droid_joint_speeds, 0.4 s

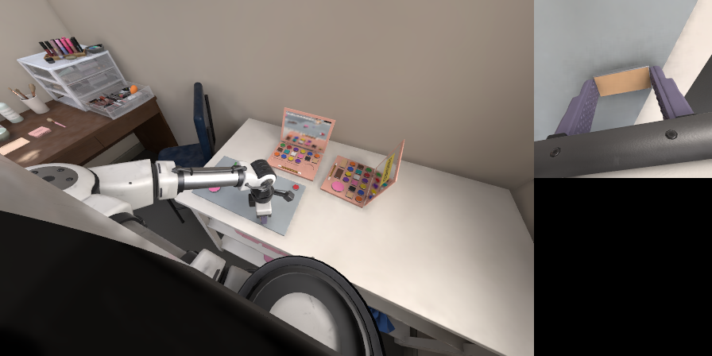R joints -97 106 109 137 -86 -64 21, 512 176 30, 2 0 -100, -86 -50 -1, 57. Torso joints 617. Base. Camera 239 32 622, 56 27 -78, 43 -90 0

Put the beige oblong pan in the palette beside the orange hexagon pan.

[0.24, 0.08, -0.23, -0.37, -0.40, -0.14, -0.41, 0.52, -0.003, 0.000, 0.000, 0.000]
